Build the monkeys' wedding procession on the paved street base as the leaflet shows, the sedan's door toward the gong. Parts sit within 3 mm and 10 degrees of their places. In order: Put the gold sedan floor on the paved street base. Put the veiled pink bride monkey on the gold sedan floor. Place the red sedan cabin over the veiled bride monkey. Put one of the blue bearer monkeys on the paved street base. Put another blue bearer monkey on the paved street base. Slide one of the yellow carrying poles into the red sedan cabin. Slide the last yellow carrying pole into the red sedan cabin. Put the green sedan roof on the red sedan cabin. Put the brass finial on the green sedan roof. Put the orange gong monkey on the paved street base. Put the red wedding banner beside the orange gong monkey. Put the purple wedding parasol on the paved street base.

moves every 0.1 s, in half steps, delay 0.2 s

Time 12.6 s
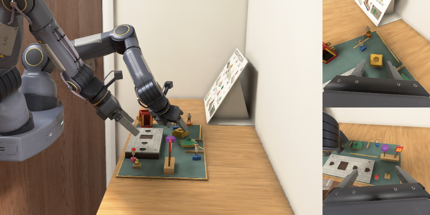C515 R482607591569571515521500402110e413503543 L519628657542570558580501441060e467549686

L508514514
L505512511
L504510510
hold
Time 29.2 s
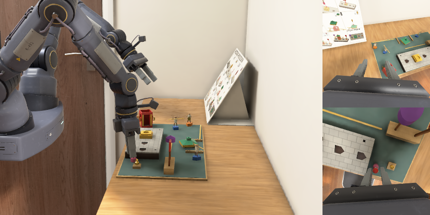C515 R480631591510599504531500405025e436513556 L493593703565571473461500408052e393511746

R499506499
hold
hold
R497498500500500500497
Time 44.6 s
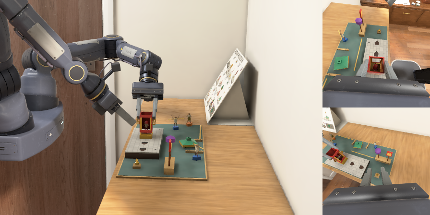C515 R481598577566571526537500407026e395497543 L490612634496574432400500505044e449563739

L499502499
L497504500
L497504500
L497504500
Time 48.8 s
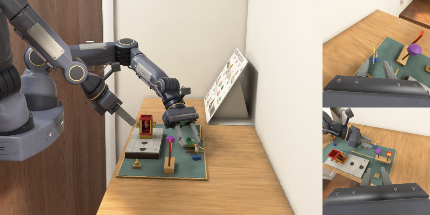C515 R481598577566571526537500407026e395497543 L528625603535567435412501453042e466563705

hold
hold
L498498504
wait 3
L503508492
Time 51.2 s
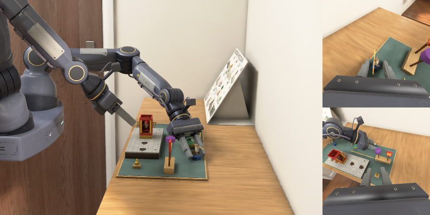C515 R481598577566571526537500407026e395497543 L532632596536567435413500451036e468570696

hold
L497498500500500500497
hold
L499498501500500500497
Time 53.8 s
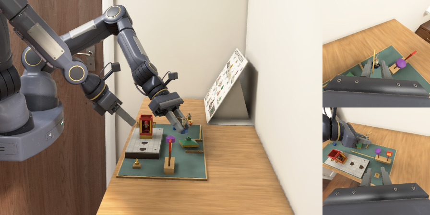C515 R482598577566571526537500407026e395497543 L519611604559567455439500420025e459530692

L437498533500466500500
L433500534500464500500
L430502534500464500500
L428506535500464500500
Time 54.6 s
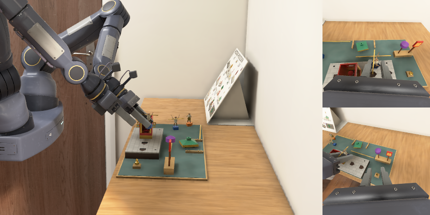C515 R481598577566571526537500407026e395497543 L491614618574567490486500401025e458527685

L499546501
L497528503500498500500
L497512503
L499504501
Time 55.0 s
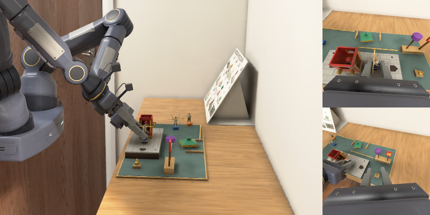C515 R482598577566571526537500407026e395497543 L490624619574567496494501400025e461535679

hold
hold
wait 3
L499500501499498499500
L499502501
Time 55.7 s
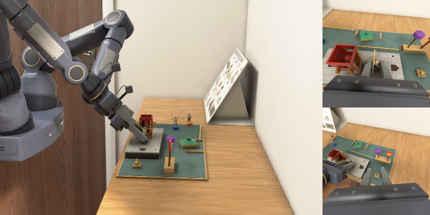C515 R481598577566571526537500407026e395497543 L490625619574567496494501400025e462535679

L499502501
L499502501
L497504503
L497504503
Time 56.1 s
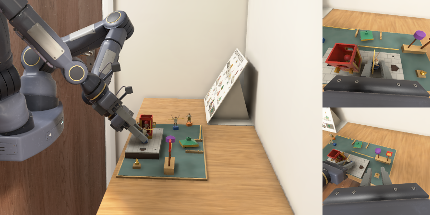C515 R481598577566571526537500407026e395497543 L490625619574567496495500400025e462536679

L499502501
L499502501
L499504501
hold
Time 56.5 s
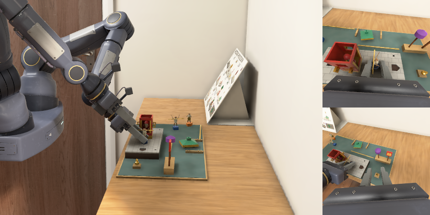C515 R481598577566571526537500407026e395497543 L490626619574567496495500400025e462537679

L499500501
hold
hold
L499500501500500500509
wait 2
L499498501
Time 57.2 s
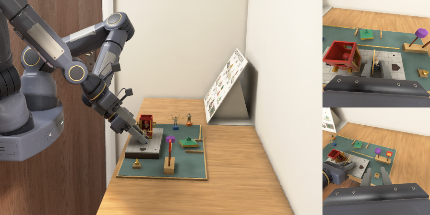C515 R481598577566571526537500407026e395497543 L490627619574567496495500400031e462537678

hold
hold
L494496503
L480482502
L462464503500500500508
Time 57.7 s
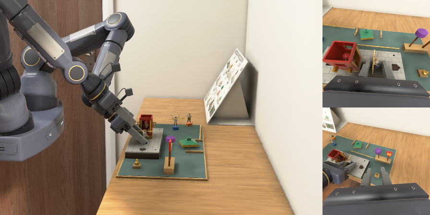C515 R481598577566571526537500407026e395497543 L490627619574567496495500400034e462537678

L448444503500498506500
L445432506500496511500e477450519
L464424518501494516500e472444543
R499498501 L495430532501492521500e467448567
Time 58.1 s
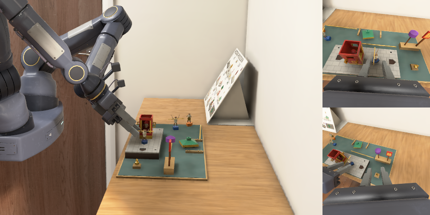C515 R481598577566571526537500407026e395497543 L480616619572570497496500400034e458528681

L524450554499492525500
L544472575499492525500
L552490583498492527500
L556496585498490530500
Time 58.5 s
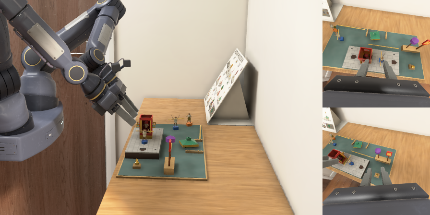C515 R481598577566571526537500407026e395497543 L484605630558581501502500400042e451519698

L556498585498490530500e487514573
L553500582498492530500e492522563
L553502585498490530500e496528554
L551502582498490527500e502532542
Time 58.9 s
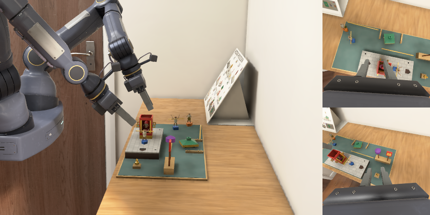C515 R482598577566571526537500407026e395497543 L497605649538592503509500400042e448521715

L552504583498492527500
L553506582497492528500
L552510580497492525500
L551518576497492523500
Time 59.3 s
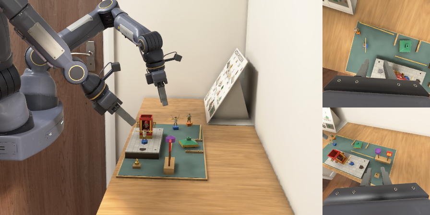C515 R481598577566571526537500407026e395497543 L508606666517598503516500401042e449529722

L533542552495494518500
L514564526497496514500
L501564510500498508500
L499554501
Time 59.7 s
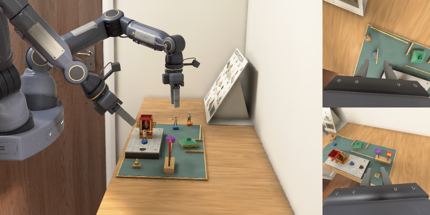C515 R482598577566571526537500407026e395497543 L516615678502600500521500402042e454539724

L497530500500498500500
L497512500
hold
hold
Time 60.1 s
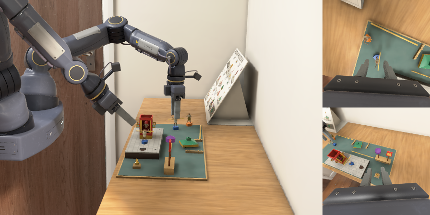C515 R482598577566571526537500407026e395497543 L516623678500600500522500402042e455543723

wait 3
L499498499
hold
L499498499
hold
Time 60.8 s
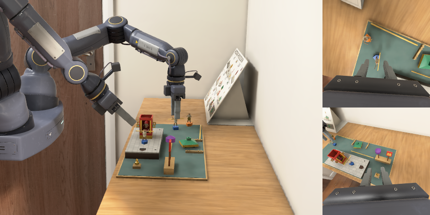C515 R482598577566571526537500407026e395497543 L516622678500600500522500402042e455543723

hold
L499514501500502500500
L499528501
L499532501
L497528500
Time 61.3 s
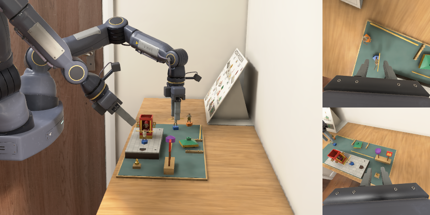C515 R482598577566571526537500407026e395497543 L516626678500600500521500402042e456545723

L497524500
L497522500
L500518500
L499514501
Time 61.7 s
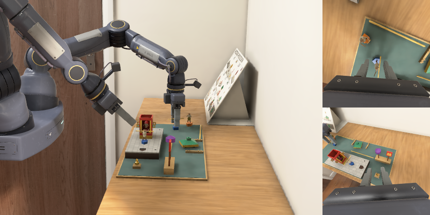C515 R482598577566571526537500407026e395497543 L516632678500600500521500402042e457548723

hold
hold
L499498499500500500497
hold
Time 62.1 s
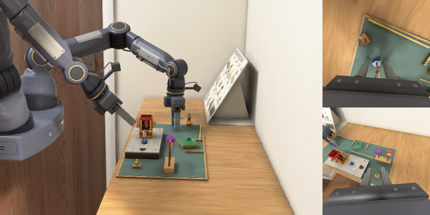C515 R482598577566571526537500407026e395497543 L516634678500600500521500402042e457549723

hold
hold
hold
L499498501500500500497
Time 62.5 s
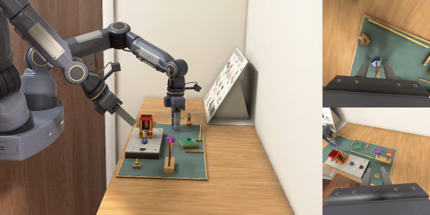C515 R482598577566571526537500407026e395497543 L516634678500600500521500402039e457549723

hold
L497498500500500500497
hold
L499498501500500500497
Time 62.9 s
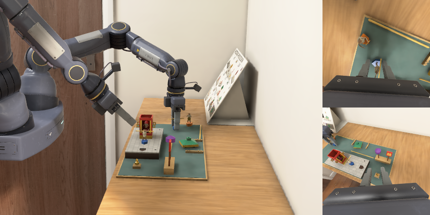C515 R482598577566571526537500407026e395497543 L516634678500600500521500402033e457549723

hold
L499500499500500500497
L499500499
L499498501500500500497
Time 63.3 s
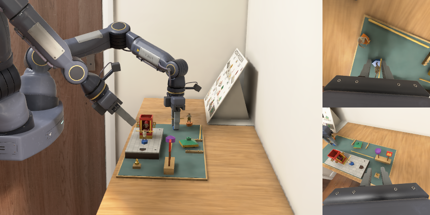C515 R482598577566571526537500407026e395497543 L516634678500600500521500402027e458549723

hold
L497498500500500500497
hold
L499498499500502500497
L499498501500500500497
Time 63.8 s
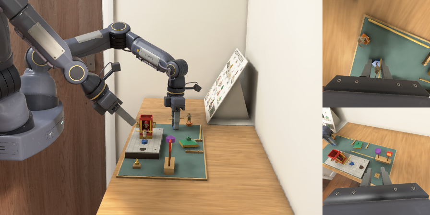C515 R482598577566571526537500407026e395497543 L516634678499600500521500402025e458549723

L499498501499500499497
hold
L497498500500500500500
hold
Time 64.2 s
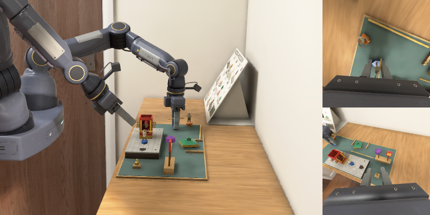C515 R482598577566571526537500407026e395497543 L516634678500600500520500402025e457549723

L500496500
L500484500500506500500
L497470500500514500500
L497466500500526500500e496494504
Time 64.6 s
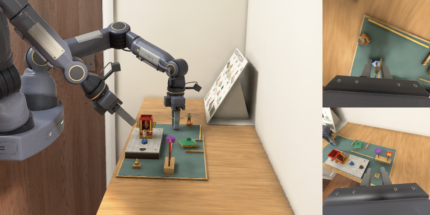C515 R482598577566571526537500407026e395497543 L516632678500600500519500402025e457548723

L499470501500534500500e496496504
L499476501500536500500e497498503
L499478499500536500500
L499478501500538500500
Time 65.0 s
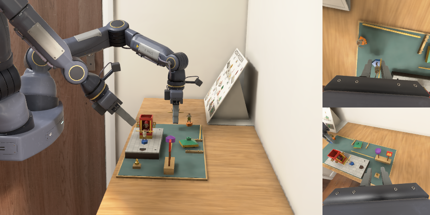C515 R482598577566571526537500407026e395497543 L516626678500600500496500400025e456547724

L499478501500538500500
L496482498500538500500
L492486494500538500500
L489490491500536500500
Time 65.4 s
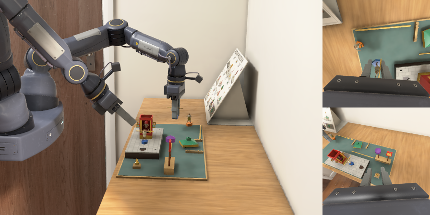C515 R482598577566571526537500407026e395497543 L516622678500600500467500405025e456545724

L486494488500536500500
L486496488500538500500
L486496488500538500500
L486496488500536500500
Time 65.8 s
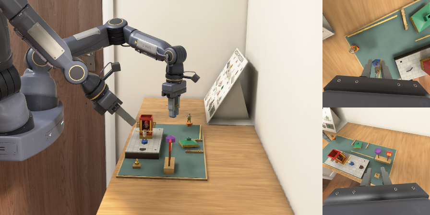C515 R482598577566571526537500407026e395497543 L514620676500600500442500418025e455545725

L487498490500536500500
L487498490500536500500
L487498490500538500500
L487498490500538500500
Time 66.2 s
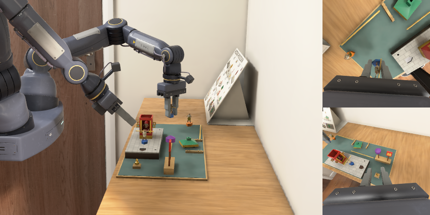C515 R482598577566571526537500407026e395497543 L511620673500600501422500438025e455545725

L487498490500536500500
L487498490500536500500
L487498490500538500500e501510504
L487498490499538501500
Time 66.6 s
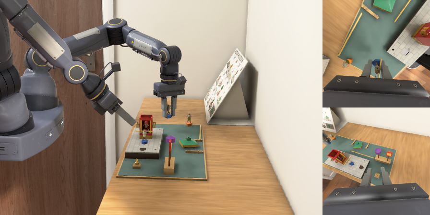C515 R482598577566571526537500407026e395497543 L509620671500600501407500462025e455545725

L489498488499536501500
L489498488500536500500
L487498490499538499500
L487498490499538499500
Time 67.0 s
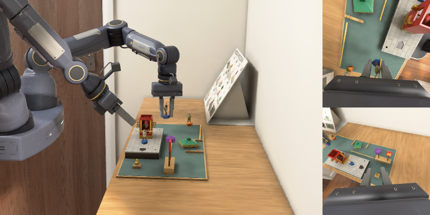C515 R482598577566571526537500407026e395497543 L507620668500600500401500490025e455547725

L487498490500536500500
L487498490500536500500
L487498490500536500500
L487498490500538500500
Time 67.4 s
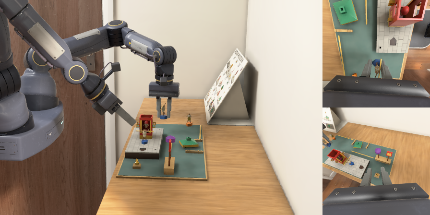C515 R482598577566571526537500407026e395497543 L504620666500600500402500518025e455547726

L487498490500538500500
L487498490500538500500
L487498490500536500500
L486500488500536500500e504512499
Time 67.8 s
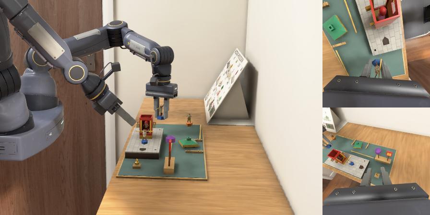C515 R482598577566571526537500407026e395497543 L502620664500600500411500546025e456547726

L486500488500536500500
L487500490500538500500
L487498490500538500500
L486500488500536500500
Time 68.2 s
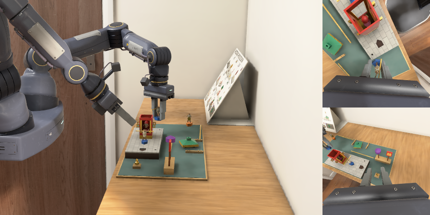C515 R482598577566571526537500407026e395497543 L500620661500600500428500569025e456549725

L488500487500536500500
L486500486500538500500
L485500487500538500500
L486502488500536500500
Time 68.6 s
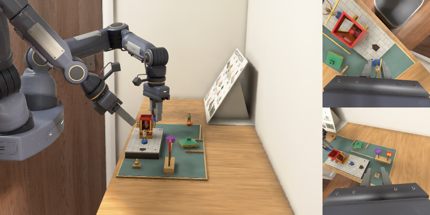C515 R482598577566571526537500407026e395497543 L497620658500600500450500587025e457549725

L485504487500538500500
L485504487500538500500e504514499
L485504487500536500500
L483508488500536500500
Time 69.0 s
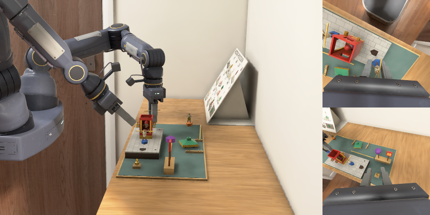C515 R482598577566571526537500407026e395497543 L494621656500600500477500597025e457551724

L483512485499536499500
L486520488500528500500
L490524493500516500500
L493516496
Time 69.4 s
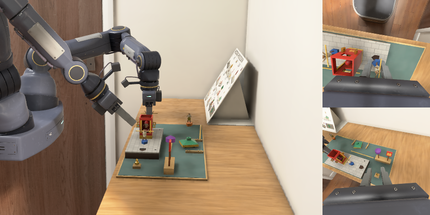C515 R481598577566571526537500407026e395497543 L491624653500600500502500600025e458553723

L496504498500502500500
L499500501
hold
hold
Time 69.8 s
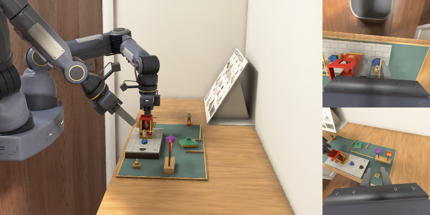C515 R482598577566571526537500407026e395497543 L490626652500600500505500600025e459554723

L497498500
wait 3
L499500501
L499502501
L497504500
L497504500
